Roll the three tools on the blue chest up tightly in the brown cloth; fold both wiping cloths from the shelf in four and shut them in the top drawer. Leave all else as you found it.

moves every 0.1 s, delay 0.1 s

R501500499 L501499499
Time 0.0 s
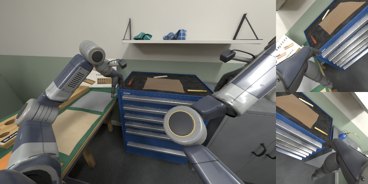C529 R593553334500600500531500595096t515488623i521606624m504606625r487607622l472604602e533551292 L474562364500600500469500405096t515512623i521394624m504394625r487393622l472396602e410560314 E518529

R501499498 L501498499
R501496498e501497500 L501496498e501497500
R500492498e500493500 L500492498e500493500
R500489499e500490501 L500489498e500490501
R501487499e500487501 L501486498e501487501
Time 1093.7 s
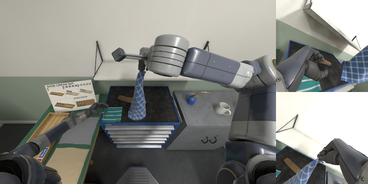C546 R505557342486590540500459591000t513546625i523549625m503552628r487547622l472549609e589542305 L442645346597526504500518402030t515476624i521431625m504431626r487430622l473429609e386600253 E500546

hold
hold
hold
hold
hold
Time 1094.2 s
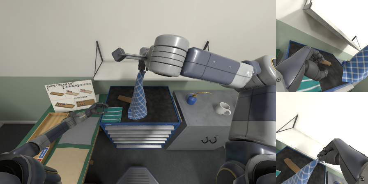C546 R505557342486590540500459591000t513546625i523549625m503552628r487547622l472549609e589542305 L442645346597526504500518402030t515476624i521431625m504431626r487430622l473429609e386600253 E500546

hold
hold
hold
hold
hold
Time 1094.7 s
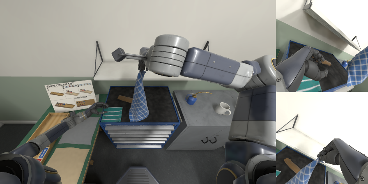C546 R505557342486590540500459591000t513546625i523549625m503552628r487547622l472549609e589542305 L442645346597526504500518402030t515476624i521431625m504431626r487430622l473429609e386600253 E500546

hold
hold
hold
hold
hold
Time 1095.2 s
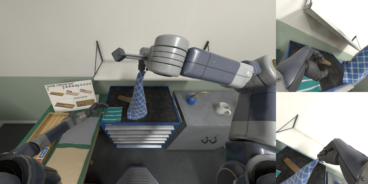C546 R505557342486590540500459591000t513546625i523549625m503552628r487547622l472549609e589542305 L442645346597526504500518402030t515476624i521431625m504431626r487430622l473429609e386600253 E500546

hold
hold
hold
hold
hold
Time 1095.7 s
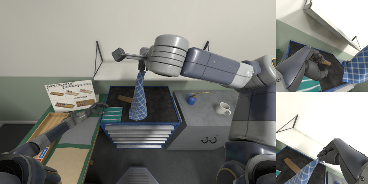C546 R505557342486590540500459591000t513546625i523549625m503552628r487547622l472549609e589542305 L442645346597526504500518402030t515476624i521431625m504431626r487430622l473429609e386600253 E500546

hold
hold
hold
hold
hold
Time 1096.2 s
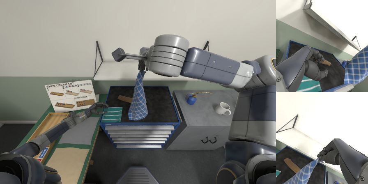C546 R505557342486590540500459591000t513546625i523549625m503552628r487547622l472549609e589542305 L442645346597526504500518402030t515476624i521431625m504431626r487430622l473429609e386600253 E500546

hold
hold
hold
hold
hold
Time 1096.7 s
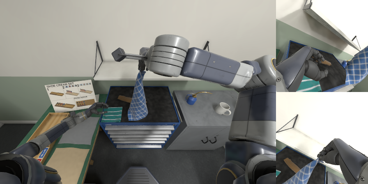C546 R505557342486590540500459591000t513546625i523549625m503552628r487547622l472549609e589542305 L442645346597526504500518402030t515476624i521431625m504431626r487430622l473429609e386600253 E500546

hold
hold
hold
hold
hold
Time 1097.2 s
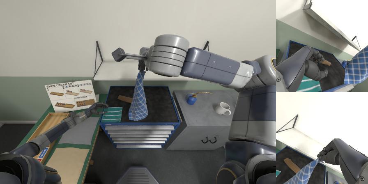C546 R505557342486590540500459591000t513546625i523549625m503552628r487547622l472549609e589542305 L442645346597526504500518402030t515476624i521431625m504431626r487430622l473429609e386600253 E500546

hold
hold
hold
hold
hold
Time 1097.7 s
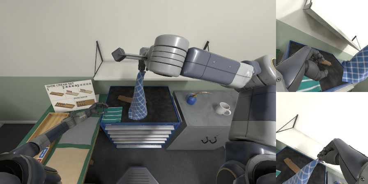C546 R505557342486590540500459591000t513546625i523549625m503552628r487547622l472549609e589542305 L442645346597526504500518402030t515476624i521431625m504431626r487430622l473429609e386600253 E500546

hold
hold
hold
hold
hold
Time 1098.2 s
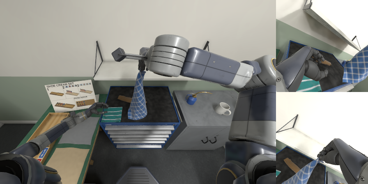C546 R505557342486590540500459591000t513546625i523549625m503552628r487547622l472549609e589542305 L442645346597526504500518402030t515476624i521431625m504431626r487430622l473429609e386600253 E500546

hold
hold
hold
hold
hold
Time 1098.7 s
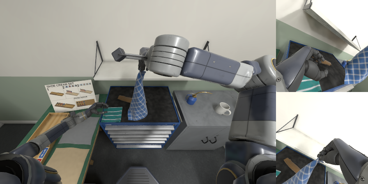C546 R505557342486590540500459591000t513546625i523549625m503552628r487547622l472549609e589542305 L442645346597526504500518402030t515476624i521431625m504431626r487430622l473429609e386600253 E500546

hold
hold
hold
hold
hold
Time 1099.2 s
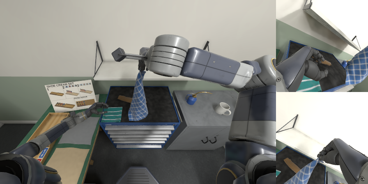C546 R505557342486590540500459591000t513546625i523549625m503552628r487547622l472549609e589542305 L442645346597526504500518402030t515476624i521431625m504431626r487430622l473429609e386600253 E500546

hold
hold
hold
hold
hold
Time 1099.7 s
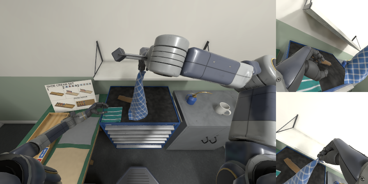C546 R505557342486590540500459591000t513546625i523549625m503552628r487547622l472549609e589542305 L442645346597526504500518402030t515476624i521431625m504431626r487430622l473429609e386600253 E500546

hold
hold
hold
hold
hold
